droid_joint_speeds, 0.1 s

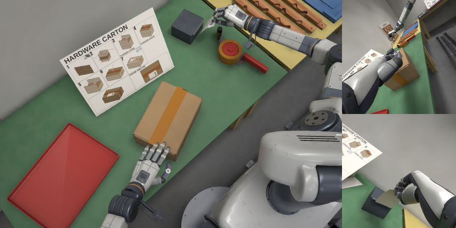R joints 39 68 -60 71 31 21 44, 659 -481 980, 68 19 -71, 68 19 71, 0, tips 15 44 123, 22 53 124, 6 55 124, -9 41 57, -21 41 52. L joints 47 74 -86 131 73 -14 -19, 354 125 945, 14 -34 -93, -35 86 -36, 34, tips 55 -92 66, 26 -137 105, 5 -145 109, -17 -133 108, -41 -114 95. Torso joints 779. Base. Camera 148 233 2030, 28 -25 -93, -67 -74 0

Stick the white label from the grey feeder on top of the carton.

[0.17, 0.52, -0.24, 0.64, -0.29, 0.22, 0.42, 1.00, 0.000, 0.000, 0.000, 0.000, 0.000, 0.000, 0.000, 0.000, 0.000, 0.000, 0.000, 0.000, 0.000, 0.000, 0.000, -0.01, 0.00, 0.01, 0.01, -0.03, 0.00, 0.02, 0.65, 0.000, 0.000, 0.000, 0.000, 0.000, 0.000, 0.000, 0.000, 0.000, 0.000, 0.000, 0.000, 0.000, 0.000, 0.000, -0.001, 0.000, 0.000, 0.00]
